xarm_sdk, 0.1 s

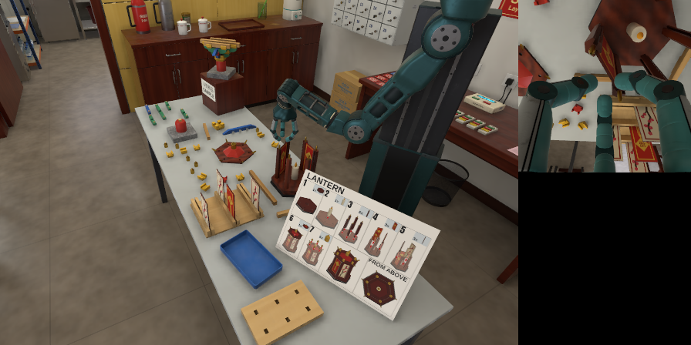R 50 -443 223, -1 -1 -100, 84 54 -1, 21, tips 0 -18 152, 19 11 152, -14 8 152. Base. Camera 1018 44 896, -67 -41 -62, -54 84 2
arm.set_servo_cartesian([50.0, -442.9, 222.6, -179.1, 0.4, 122.5])
arm.set_gripper_position(120)
arm.move_thumb(0.0, -17.9, 152.1)
arm.move_index(18.8, 10.9, 151.9)
arm.move_middle(-14.3, 8.3, 152.0)
base.move(0.0, 0.0, 0.0)

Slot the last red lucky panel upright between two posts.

arm.set_servo_cartesian([92.4, -445.3, 231.8, -180.0, -0.3, 129.9])
arm.set_gripper_position(275)
arm.move_thumb(0.0, -31.1, 152.0)
arm.move_index(29.2, 16.8, 152.2)
arm.move_middle(-27.2, 16.0, 152.0)
base.move(-0.1, 0.0, 0.0)
